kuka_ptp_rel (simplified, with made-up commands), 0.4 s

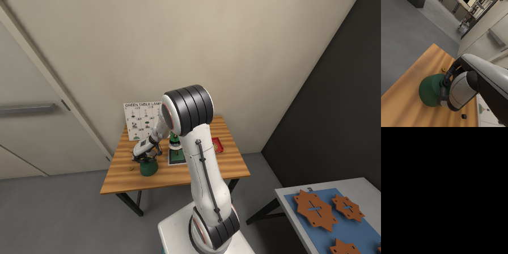R joints -1 22 120 51 45 -129, 545 143 69, 1 1 -100, 38 92 1, 12, tips 24 42 154, 25 88 155, 9 62 98, -14 57 87, -30 57 79. Torso joints 485. Camera 14 116 797, 64 -36 -68, -49 -87 0

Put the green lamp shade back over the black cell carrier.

PTP_REL {A1 0.02, A2 -0.44, A3 0.02, A4 -0.52, A5 0.24, A6 0.50}
GRIP(0.0)
SET_middle({middle_x 0.1, middle_y 0.1, middle_z -5.6})
SET_ring({ring_x 0.3, ring_y 0.8, ring_z -4.6})
SET_little({little_x -0.9, little_y 1.5, little_z -4.0})
